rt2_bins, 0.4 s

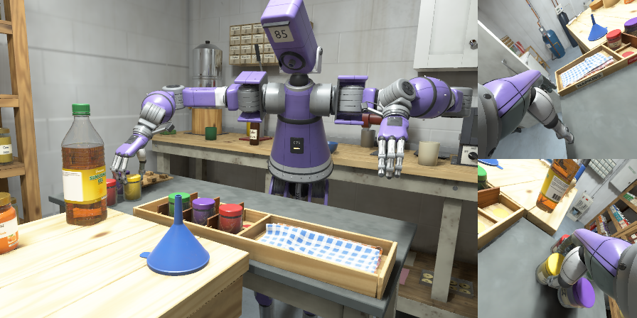R 480 -458 69, 0 0 -100, 96 -29 0, 48, tips 15 15 124, 21 78 125, 3 79 125, -13 74 122. L 492 268 163, 9 -1 -100, -99 11 -9, 96, tips 15 12 123, 21 -106 124, 4 -106 125, -12 -107 121. Base. Camera 1385 151 333, -94 -27 -18, -28 96 3

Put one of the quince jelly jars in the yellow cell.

0 128 128 130 128 128 128 166 129 129 128 128 127 128 128 127 128 128 127 128 128 128 128 128 128 128 0 128 128 128 128 128 128 128 128 128 128 128 128 128 128 128
